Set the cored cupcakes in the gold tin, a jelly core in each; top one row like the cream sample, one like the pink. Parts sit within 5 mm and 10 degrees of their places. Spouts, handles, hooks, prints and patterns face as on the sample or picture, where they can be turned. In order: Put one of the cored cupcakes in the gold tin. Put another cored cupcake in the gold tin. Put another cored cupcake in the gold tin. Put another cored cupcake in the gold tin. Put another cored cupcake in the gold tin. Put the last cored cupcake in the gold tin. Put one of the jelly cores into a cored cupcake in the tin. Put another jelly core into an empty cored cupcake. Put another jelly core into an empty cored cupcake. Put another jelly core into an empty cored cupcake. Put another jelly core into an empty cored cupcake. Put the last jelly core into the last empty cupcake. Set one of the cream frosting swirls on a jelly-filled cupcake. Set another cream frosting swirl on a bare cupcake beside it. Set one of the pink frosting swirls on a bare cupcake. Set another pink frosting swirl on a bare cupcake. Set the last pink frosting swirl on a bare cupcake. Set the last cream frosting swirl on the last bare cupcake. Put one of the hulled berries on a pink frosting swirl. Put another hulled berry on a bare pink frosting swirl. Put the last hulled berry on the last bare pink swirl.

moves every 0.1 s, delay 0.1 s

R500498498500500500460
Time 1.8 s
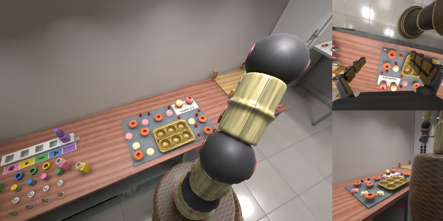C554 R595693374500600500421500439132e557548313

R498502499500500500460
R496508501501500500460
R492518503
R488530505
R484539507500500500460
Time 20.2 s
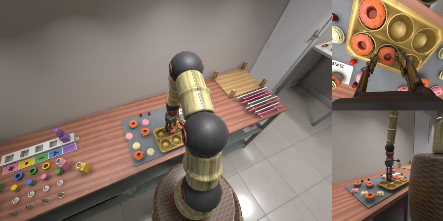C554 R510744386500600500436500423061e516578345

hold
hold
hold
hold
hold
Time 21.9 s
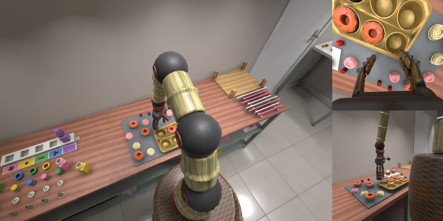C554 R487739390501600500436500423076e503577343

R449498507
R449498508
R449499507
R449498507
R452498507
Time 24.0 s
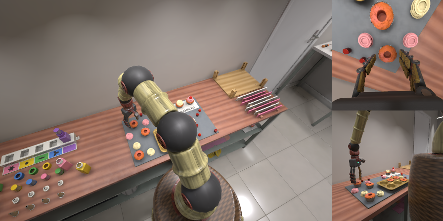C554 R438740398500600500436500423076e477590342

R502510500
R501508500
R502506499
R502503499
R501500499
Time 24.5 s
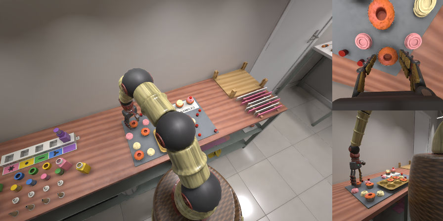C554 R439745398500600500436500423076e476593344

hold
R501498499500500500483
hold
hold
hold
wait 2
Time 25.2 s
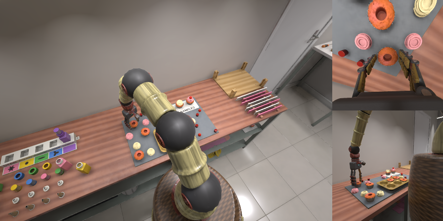C554 R439746398500600500436500423070e476594344

hold
hold
hold
hold
hold
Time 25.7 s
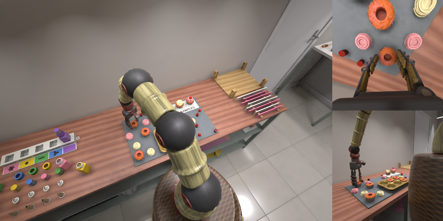C554 R439745398500600500436500423060e476594344

hold
R503493499
R506485497
R516473494
R528466489
R539469485
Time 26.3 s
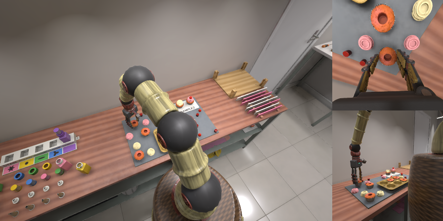C554 R442740396500600500436500423059e479588341

R546478483
R550489482
R550495482
R551499481
R551499481
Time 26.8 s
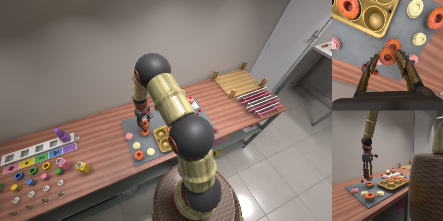C554 R465731388499600500436500423059e492574337

R550501481
R545504482
R533509486
R521511491
R510507496
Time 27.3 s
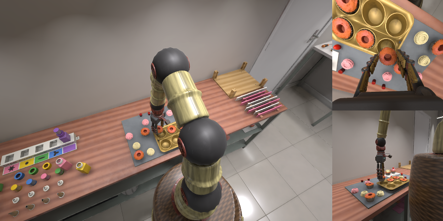C554 R488733379499600500436500423059e504570336

hold
hold
hold
hold
hold
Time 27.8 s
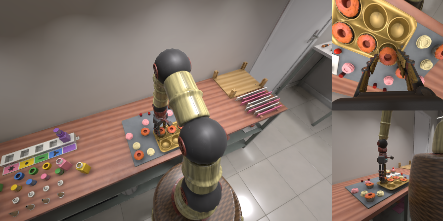C554 R491736378500600500436500423059e505571337

R500498498
hold
hold
hold
R500506499
R500514498
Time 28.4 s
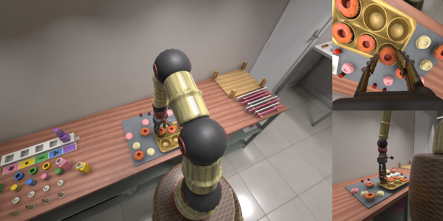C554 R491735378500600500436500423059e505571337

R501517498
R500514500
R500510499
R501506498501500500517
hold
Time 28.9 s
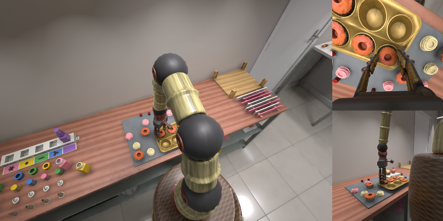C554 R491744378500600500436500423059e504577341

R500499499
hold
hold
hold
hold
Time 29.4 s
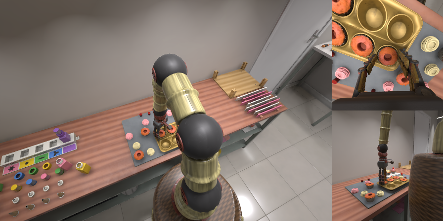C554 R491745378500600500436500423076e503578341

hold
R500492499
R499486499
R492484500
R482487501
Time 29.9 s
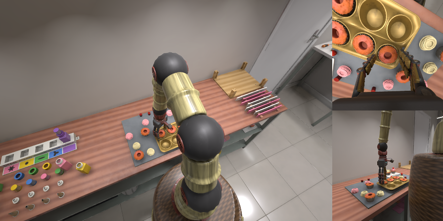C554 R491741378500600500436500423076e504576340

R466492504
R455497505
R451499505
R454498505500500501500
R466500503
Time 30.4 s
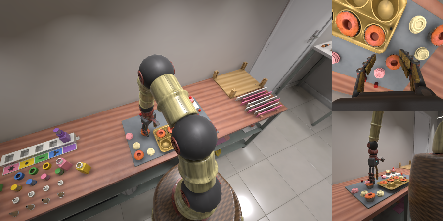C554 R470739381501600500436501423076e494576337

R480503501
R492502501
hold
R501499500
hold
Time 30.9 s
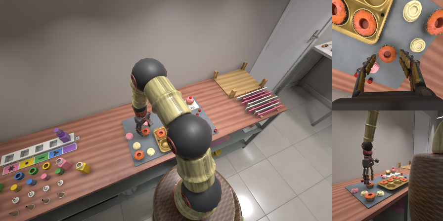C554 R462740382500600500436500423076e488579337

hold
hold
R501503499
R501507499
R501510499
R501508500
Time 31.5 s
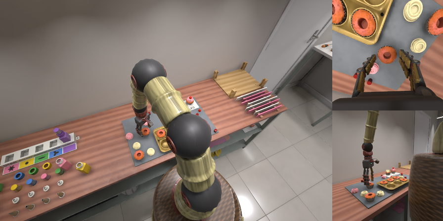C554 R462742382500600500436500423076e487581338

R501506500
R501503500
hold
hold
R501498499500500500482
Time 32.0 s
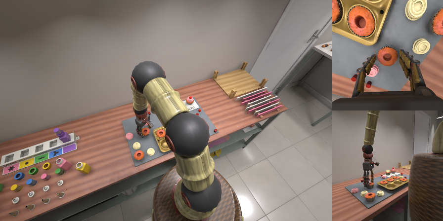C554 R462746382500600500436500423076e487583340

hold
hold
hold
hold
hold
hold
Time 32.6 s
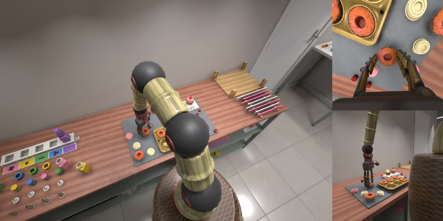C554 R462746382500600500436500423063e487583340

hold
hold
hold
R501492499
R503483498
R510471494
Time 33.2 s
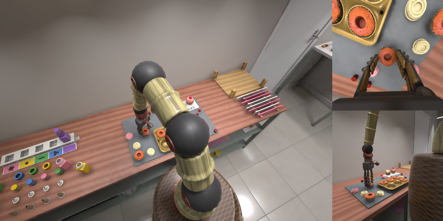C554 R462745381500600500436500423058e487582339

R520465488
R532470480
R542481473
R547492469
R547498470
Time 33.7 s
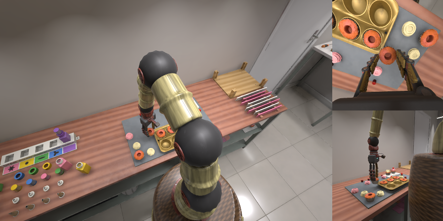C554 R475731374499600501436500423058e497568331

R546502471
R543504473
R533509479
R521511486
R510508493
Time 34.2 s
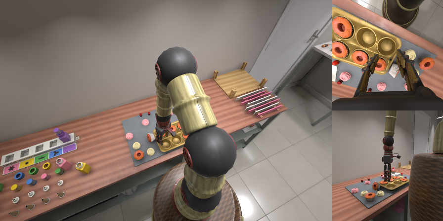C554 R497733360499600500436500424058e508565329

hold
hold
hold
hold
hold
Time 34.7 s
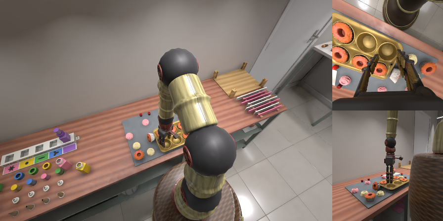C554 R499736358500600500436500423058e509566330

hold
R498496500500497499522
R495492500500493497500
R489489501499487493500
R483488502499481491500
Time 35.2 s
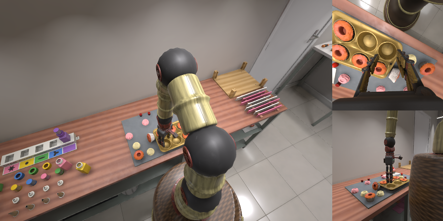C554 R498734358502600500440501420058e507565329

R478489503499478489500
R476491503499477489500
R475494503499477489500
R475496503499477489500
R475498502499477489500
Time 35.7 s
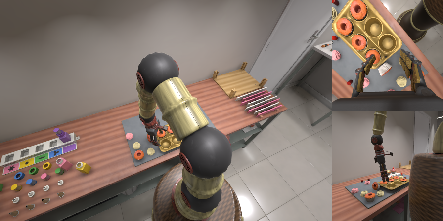C554 R487730360521598503476508403080e494566324

R475500502499477489500
R475502503499477490500
R476503503499477490500
R477505504499478490500
R479507505499479490500
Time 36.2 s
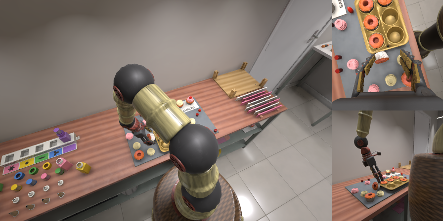C554 R473730362538591514521506402080e478572320

R482511506499483492500
R486513506499489495500
R493511505500494498500
R499507504
hold
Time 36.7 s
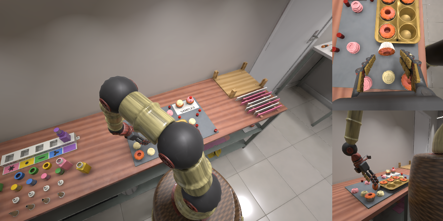C554 R464736365545586523546500411080e468582320

hold
hold
R501499500
hold
hold
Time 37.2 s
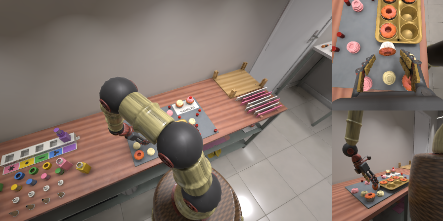C554 R464737366545586524547500412080e467583320

hold
R502499501
hold
hold
hold
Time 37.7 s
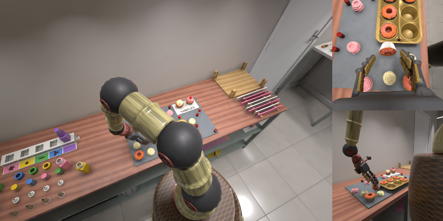C554 R464738366545586524547500411080e467583320

R503500500
R505503501
R508509502500499501500
R510513503500498501500
R511514504
R510513504
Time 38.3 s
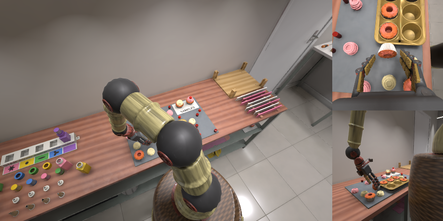C554 R467743367544587524548500412080e468586322

R509510502
R506506501
R503501501
hold
hold
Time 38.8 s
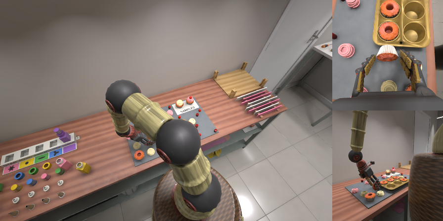C554 R470747368544587524548500412080e468590325

R501499500500500500477
hold
hold
hold
hold
hold
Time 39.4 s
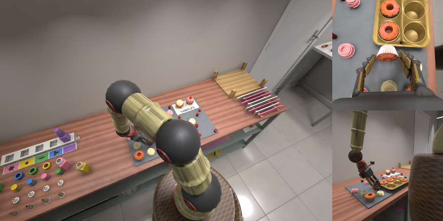C554 R470747369544587524548500412074e468590325

hold
hold
hold
hold
hold
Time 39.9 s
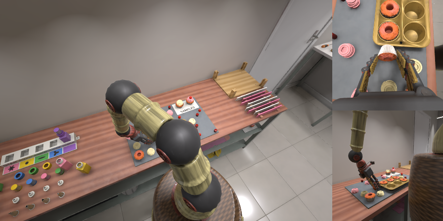C554 R470747369544587524548500412058e468590325

hold
R501497500499500502500
R501496499497500505500
R501493499494500510500
R501492498492500515500
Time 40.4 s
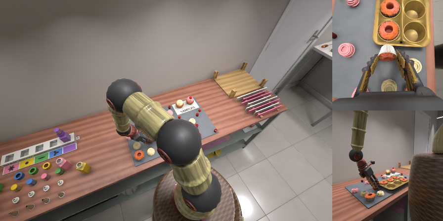C554 R470746368541588523548500412057e470588325

R499491498491500517500
R498492497490500517500
R496493498491500517500
R496495498492500516500
R498496498493500512500
